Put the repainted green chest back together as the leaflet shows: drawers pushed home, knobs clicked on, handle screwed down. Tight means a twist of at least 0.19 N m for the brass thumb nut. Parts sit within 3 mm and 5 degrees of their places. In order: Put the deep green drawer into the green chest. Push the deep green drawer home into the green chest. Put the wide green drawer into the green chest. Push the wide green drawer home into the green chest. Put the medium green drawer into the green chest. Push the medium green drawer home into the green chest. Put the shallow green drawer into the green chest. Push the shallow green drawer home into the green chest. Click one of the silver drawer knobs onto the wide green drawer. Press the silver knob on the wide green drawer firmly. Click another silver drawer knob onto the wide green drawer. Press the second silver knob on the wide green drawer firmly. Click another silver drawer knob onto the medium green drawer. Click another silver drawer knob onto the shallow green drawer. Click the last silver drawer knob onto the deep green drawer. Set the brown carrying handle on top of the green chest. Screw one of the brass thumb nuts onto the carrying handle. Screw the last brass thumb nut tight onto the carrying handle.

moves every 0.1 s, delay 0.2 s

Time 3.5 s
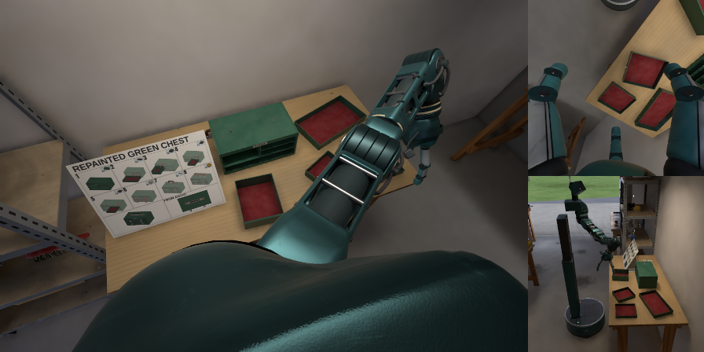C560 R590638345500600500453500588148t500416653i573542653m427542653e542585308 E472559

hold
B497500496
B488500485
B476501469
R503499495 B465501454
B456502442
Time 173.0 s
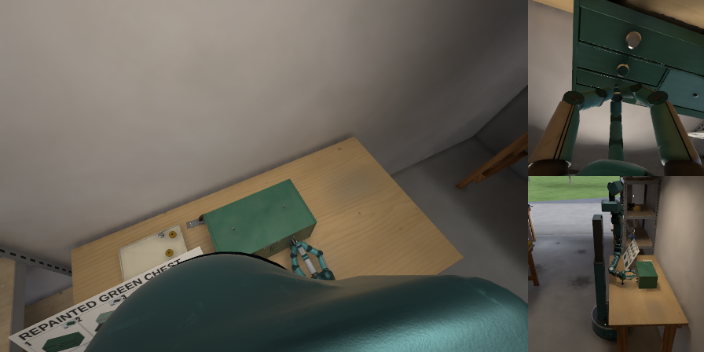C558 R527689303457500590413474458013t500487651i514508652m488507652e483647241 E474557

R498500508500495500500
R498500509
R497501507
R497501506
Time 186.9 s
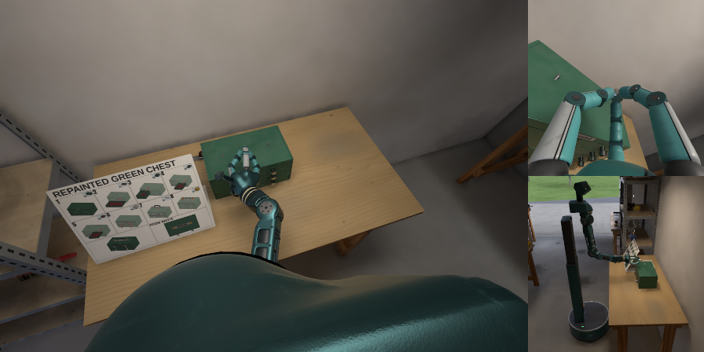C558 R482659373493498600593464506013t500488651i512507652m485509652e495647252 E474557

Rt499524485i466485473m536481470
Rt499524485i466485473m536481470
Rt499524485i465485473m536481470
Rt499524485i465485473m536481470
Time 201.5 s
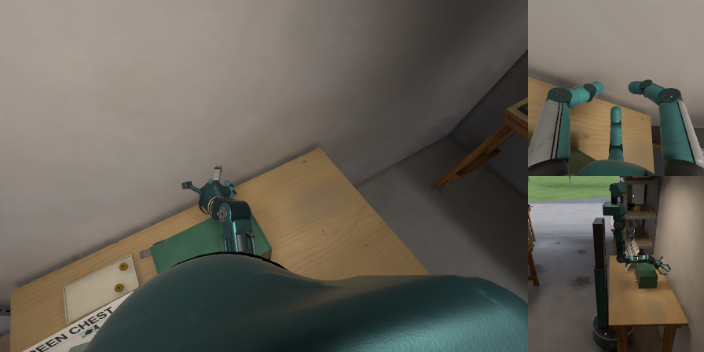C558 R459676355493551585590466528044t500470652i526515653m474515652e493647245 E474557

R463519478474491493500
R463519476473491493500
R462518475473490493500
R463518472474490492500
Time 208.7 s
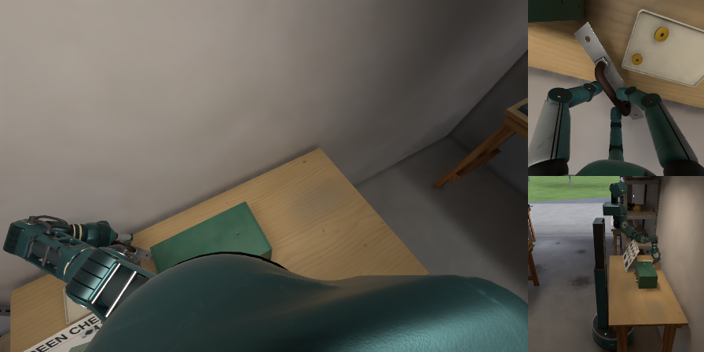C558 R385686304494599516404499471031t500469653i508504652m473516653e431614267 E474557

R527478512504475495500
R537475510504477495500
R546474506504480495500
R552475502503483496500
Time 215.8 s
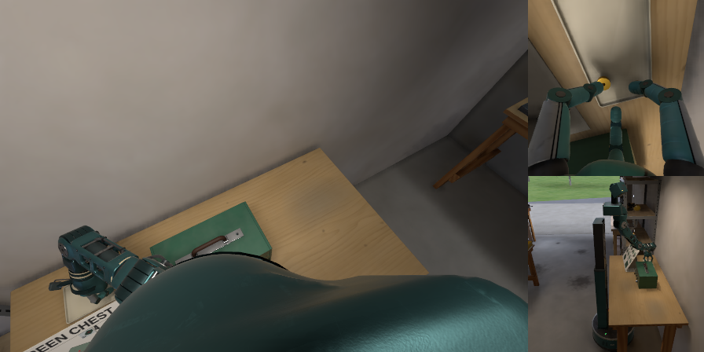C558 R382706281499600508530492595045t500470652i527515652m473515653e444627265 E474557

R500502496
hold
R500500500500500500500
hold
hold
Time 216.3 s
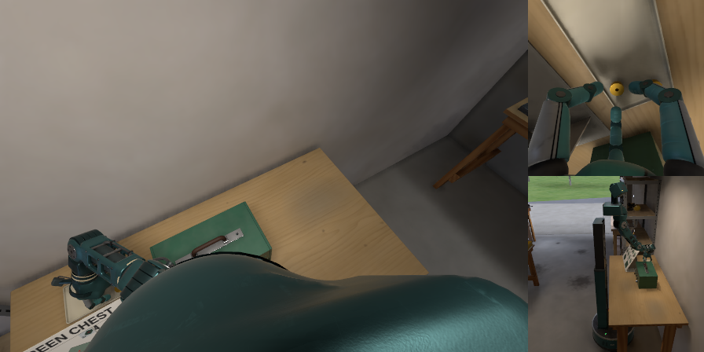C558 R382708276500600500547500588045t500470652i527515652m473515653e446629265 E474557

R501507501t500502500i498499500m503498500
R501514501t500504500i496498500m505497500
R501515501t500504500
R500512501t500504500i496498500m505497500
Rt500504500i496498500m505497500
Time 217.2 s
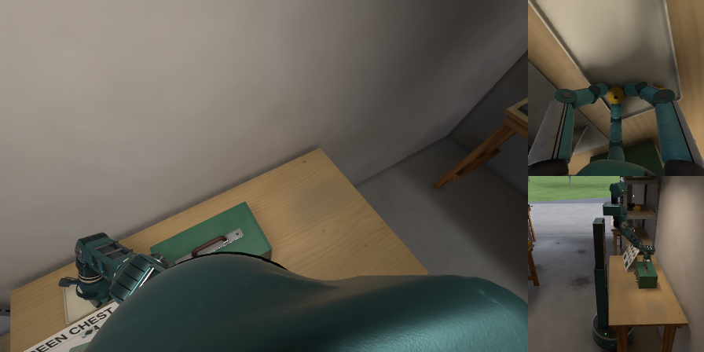C558 R382714277500600500547500588028t500477652i520512652m482510653e442625267 E474557

Rt500504500i498499500m501499500
Rt500504498i493496497m507496496
Rt500513494i482490490m518490489
Rt500520489i473484482m527484481
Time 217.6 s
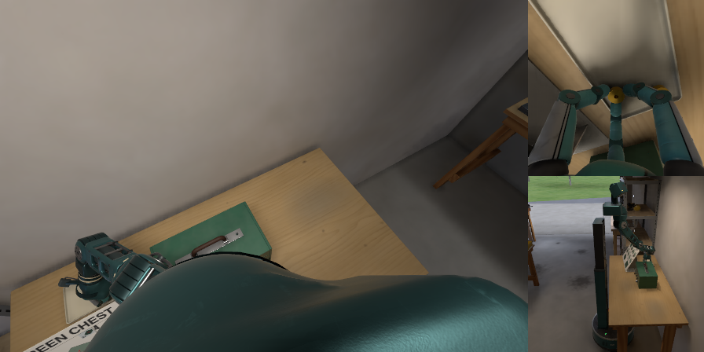C558 R382714277500600500547500588023t500480653i518511653m484509653e442625267 E474557

Rt500522488i472484481m528484480
R500492502
R500478504500501500500
R506467516499505499500
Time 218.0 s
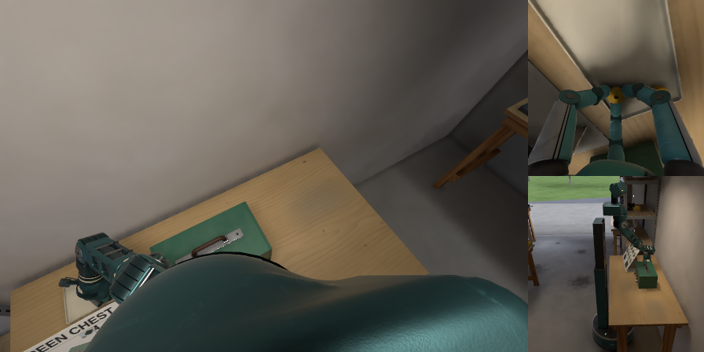C558 R382714277500600500547500588019t500482652i516509652m486508652e442625267 E474557

R515463533499511497500
R523462547499515496500
R528463550498517496500
R531464549499517496500
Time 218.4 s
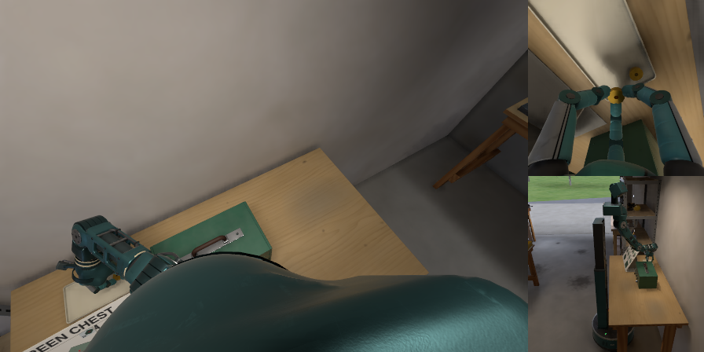C558 R387698289503600499558499581019t500482652i516509652m486508652e451630269 E474557

R536466546499518497500
R542469541500519498500
R549472535501520499500
R555476529502520500500
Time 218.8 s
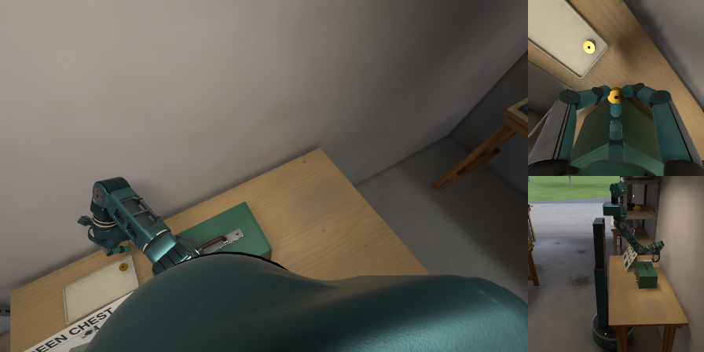C558 R400685306505600496575499566019t500482652i516509652m486508652e457631274 E474557

R559479524502520501500
R562481519502521501500
R563483515502521501500
R564485511503521501500
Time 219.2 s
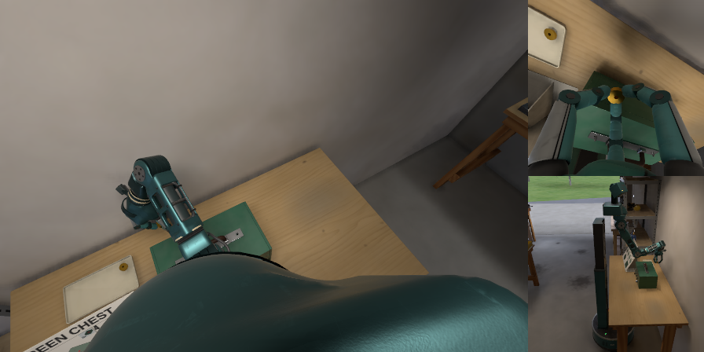C558 R427674319502600497593499537019t500482652i516509652m486508652e474638274 E474557

R565486508503521501500
R566488502503522502500
R566491495502523502500
R562496483501523500500
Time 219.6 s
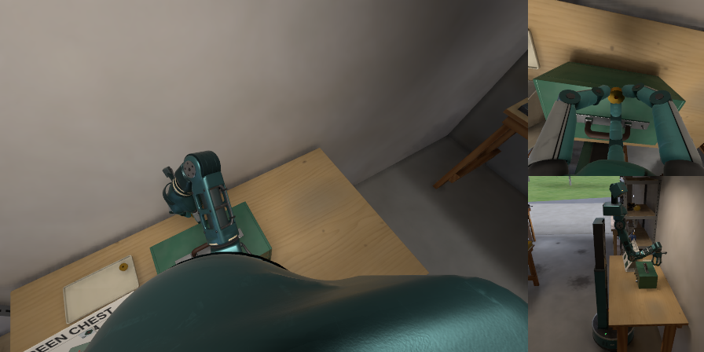C558 R450669323499600500599501511019t500482652i516509652m486508652e484642270 E474557

R555500468499523498500
R540507466498519498500
R522514477498512498500
R508514490
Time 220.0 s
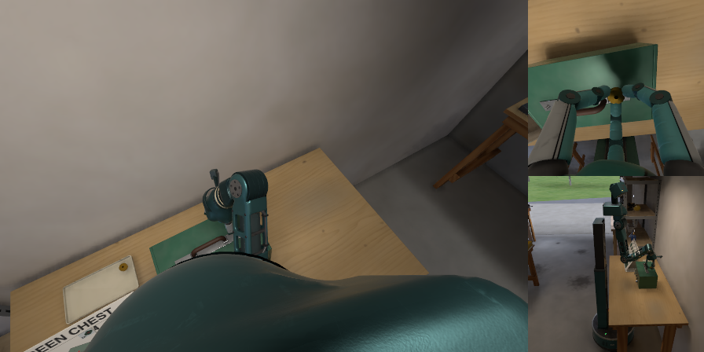C558 R475667313499600501598502478019t500482652i516509652m486508652e493646256 E474557

R501508498499501499500
hold
R500501501
hold
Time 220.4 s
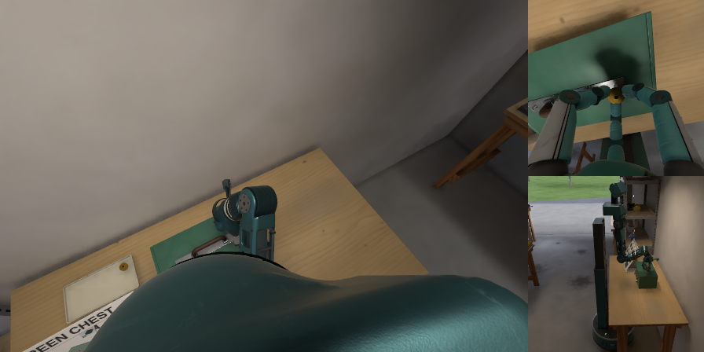C558 R479672310500600500596500471019t500482652i516509652m486508652e494647248 E474557

hold
hold
R500502500
R500505501
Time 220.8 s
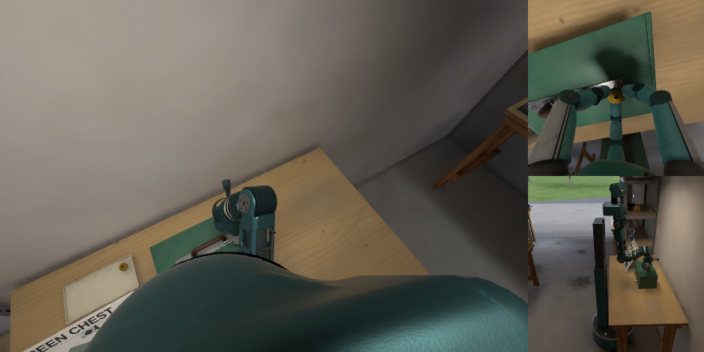C558 R479672310500600500596500471019t500482652i516509652m486508652e494647248 E474557

R500508501
R500508500
R500507500
R500505500501504500500
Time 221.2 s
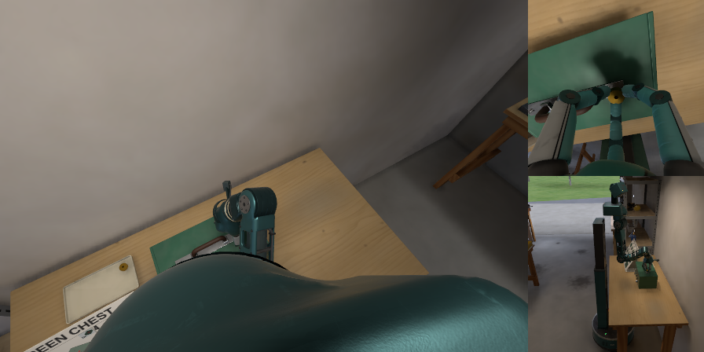C558 R479674310500600500596500471019t500482652i516509652m486508652e494647247 E474557

R500503500501521500500
R500502500500540500500
R500502500500550500500
R500502500500548500500
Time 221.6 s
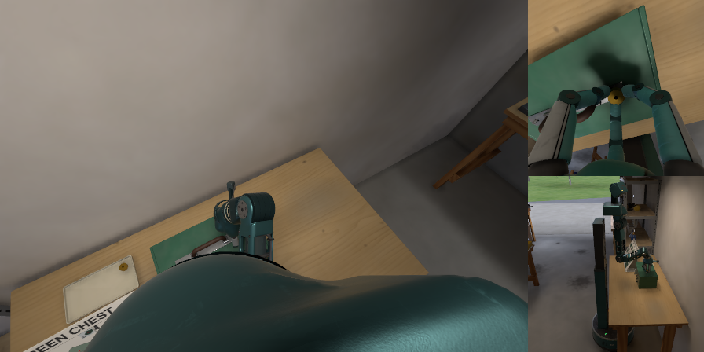C558 R479676310500600500583500445019t500482651i516509652m486508652e494647241 E474557

R500502500500531500500
hold
hold
hold
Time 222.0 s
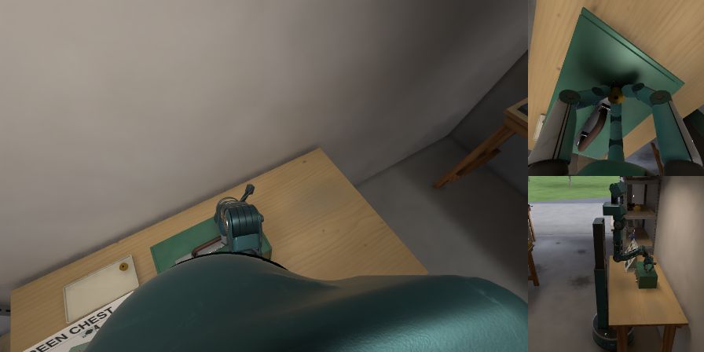C558 R479676310500600500551500414019t500482651i516509652m486508652e495647237 E474557

R500501500t500511495i485492492m514492492
R500500500t500499500i499500500m501500500
R500500500500501500500i501500500m499500500
R501500500500498500500t500499500i501501500m499501500
R501499500500486500500t500499500i501501500m499501500
R502498501500474500500t500498500i502501500m498501500
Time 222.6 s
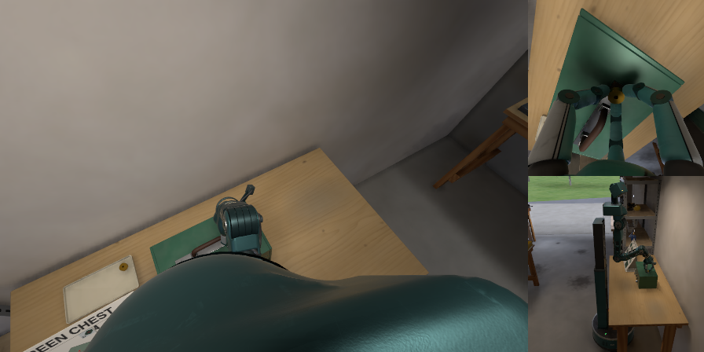C558 R479675310500600500550500414023t500480652i518510652m484509652e495647236 E474557

R510499505500467500500t500498499m498501499
R515499510500468500500t500498499
R499499512500479500500
R480500509m502499499
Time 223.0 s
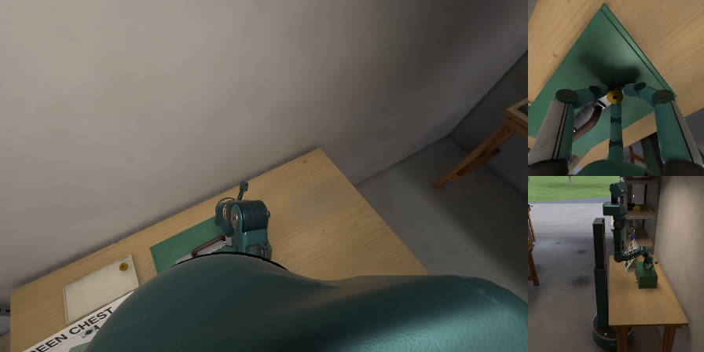C558 R480675311500600500575500434028t500477652i519511652m482510653e494647240 E474557

R475500493t500502500
R483500479m510494497
R504500477
R522501483i493496498m501499500
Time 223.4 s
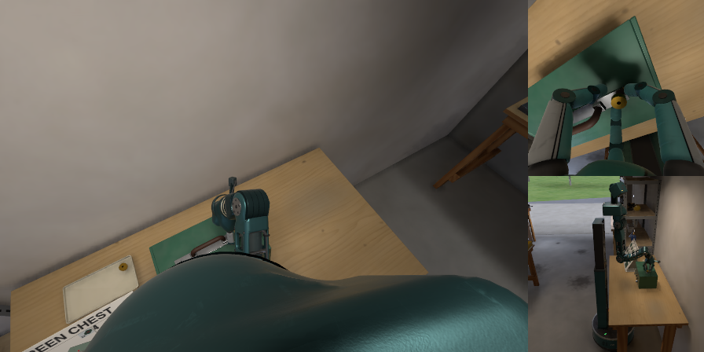C558 R476675312500600500586500449032t500477651i520512652m477513653e493647245 E474557

R524500503i490494496
R515500522t500501500i496498499m497502501
R497501527t500508498i499500500
R481501517t500510497
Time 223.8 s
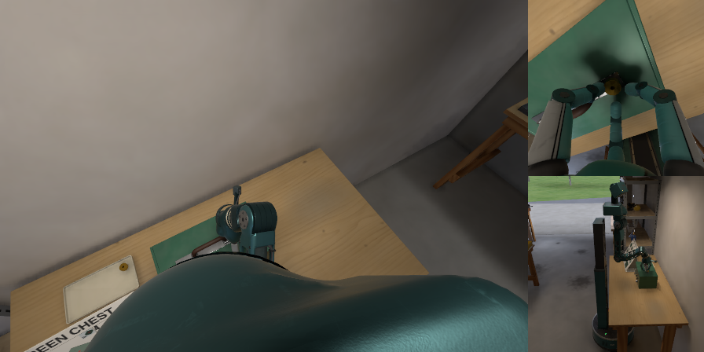C558 R482675309499600501586501449032t500469654i519511651m483510652e495648244 E474557

R477500495t500503499i501501500
R484499478t500499500m507496497
R504500475m505497498
R521501483m501499499
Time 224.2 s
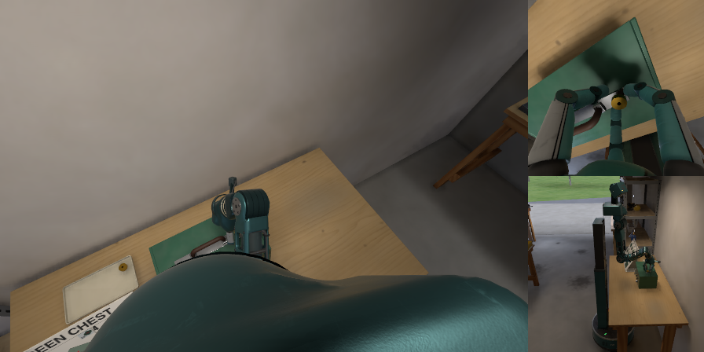C558 R475675311500600500586500449031t500479651i521512652m478513653e493647241 E474557

R524500504i491495497
R515500524i497498499m499500500
R497501528t500507498
R481501517t500509498
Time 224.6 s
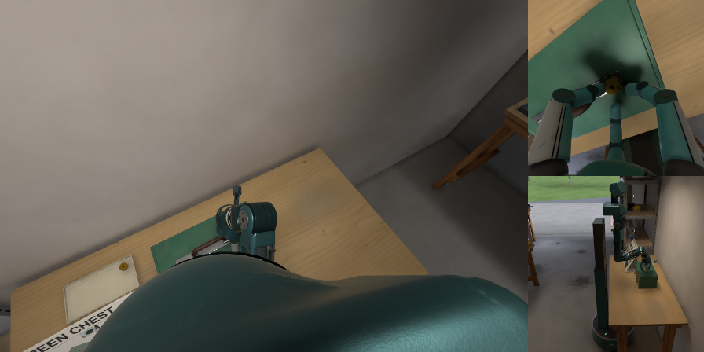C558 R481675307499600501586501449034t500471653i521512652m480511652e495648240 E474557

R477500495t500503500i501500501
R484499478t500500501m507496498
R504500475t500499500
R522501483t500499500i495497498
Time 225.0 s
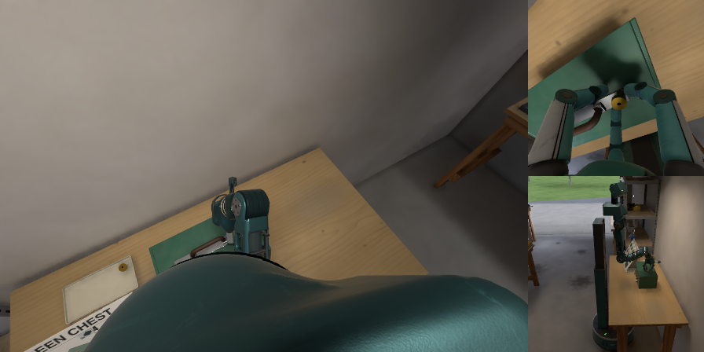C558 R475675311500600500586500449032t500478652i521512652m477513652e493647241 E474557

R524501505i491495497m500500501
R514500524i497498499
R497501528
R481501516t500508497
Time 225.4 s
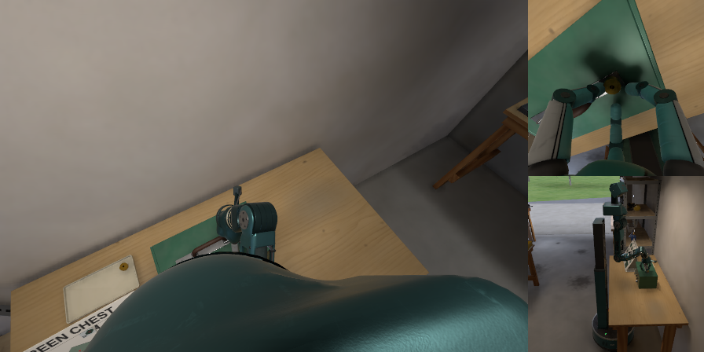C558 R481675307499600501586501449035t500471654i521512652m480512652e495648240 E474557

R477500494t500502499i501500500m501499499
R484499478m507496497
R505500475t500499501
R522501483m501499500
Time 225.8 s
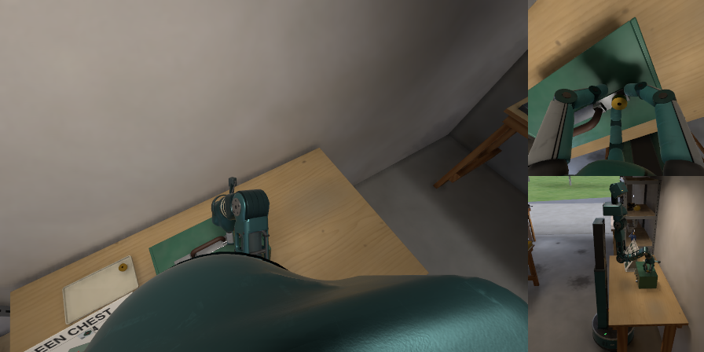C558 R475675312500600500586500449033t500478651i520512652m476514654e493647244 E474557

R524500505i491495497
R514500524i497498500
R497501528i499500500
R480501517t500508497
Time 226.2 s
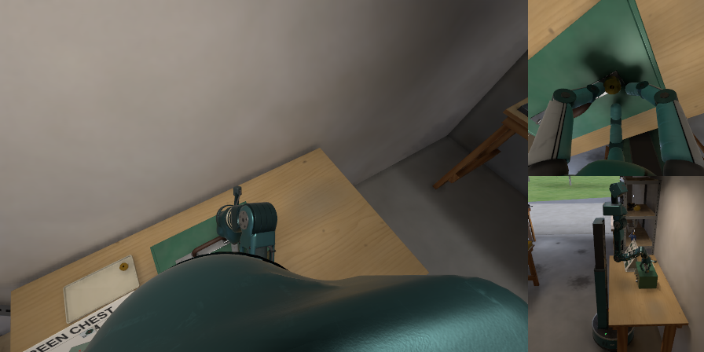C558 R482675309499600501586501449036t500469655i521512652m479512652e495648244 E474557

R477500494t500502499
R485499478m507496498
R505500475t500499500m505497498
R522500483m501499499
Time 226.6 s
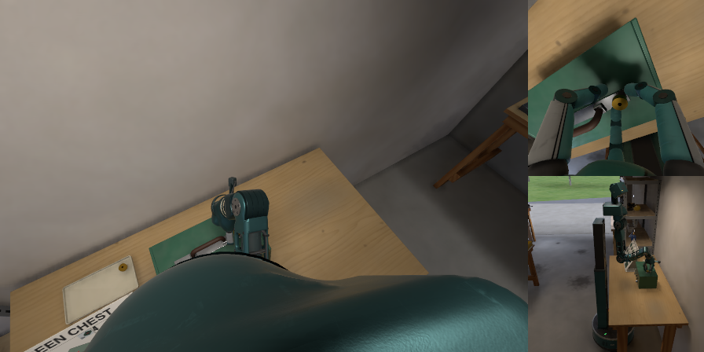C558 R475675312500600500586500449033t500477652i520512652m475514654e493647244 E474557

R524500505i492495498
R514500524i497498499
R497501528i499500500
R480501517t500508498
